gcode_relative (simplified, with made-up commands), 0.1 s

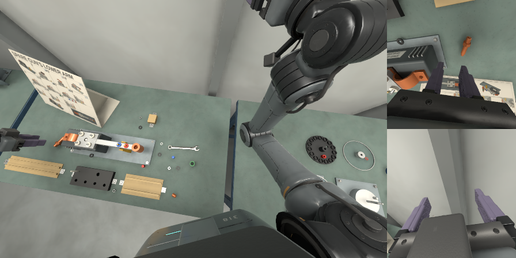R 538 -240 568, 99 0 -14, 0 -100 0, 94. L 494 660 140, 19 -17 -97, 65 76 0, 33. Base. Camera 210 -11 722, 30 -7 -95, -21 -98 0

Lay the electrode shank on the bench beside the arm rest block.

T2 G91 G1 X1.2 Y11.4 Z-16.9 A-1.0 B-1.0 C0.4 S33.1
